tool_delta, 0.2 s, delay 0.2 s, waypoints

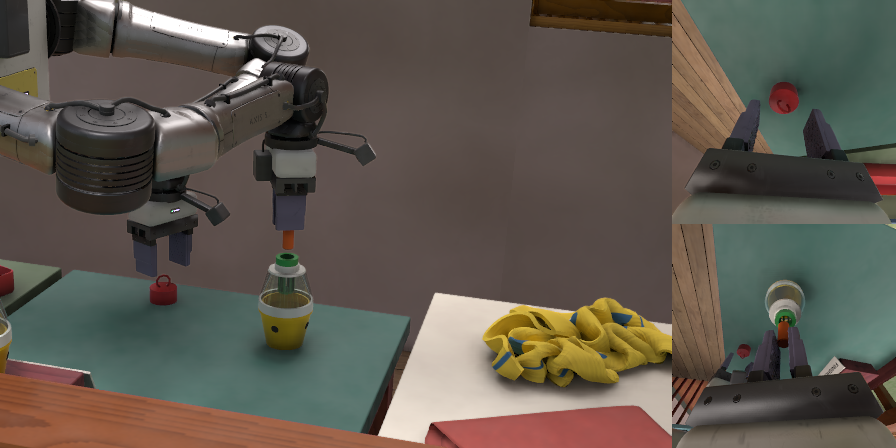R -44 432 1298, 0 100 0, 21 0 -98, 14. L -235 551 1426, 0 100 0, -63 0 -78, 55. Base. Camera 616, 2 32 95, 100 -5 0

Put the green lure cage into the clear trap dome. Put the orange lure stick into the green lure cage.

R500502510500500500498 L500500525 B500500500
